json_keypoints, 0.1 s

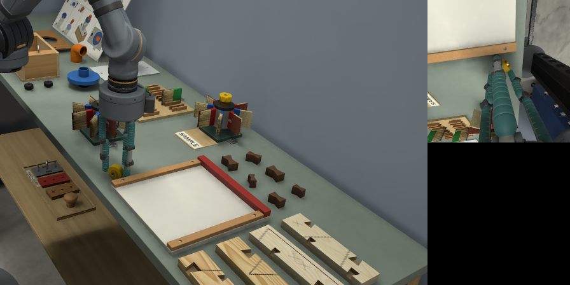R 369 -342 27, 0 0 -100, -81 -59 0, 47. Base. Camera -134 -1292 685, 56 68 -47, 81 -58 12
{"arm": {"points": [369.1, -342.5, 146.5, 396.2, -322.7, 26.6, 342.3, -361.9, 26.5]}, "base": [0.0, 0.0, 0.000]}

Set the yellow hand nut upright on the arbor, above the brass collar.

{"arm": {"points": [367.8, -343.9, 146.5, 391.4, -327.0, 26.6, 344.5, -360.5, 26.5]}, "base": [0.0, -0.1, 0.000]}
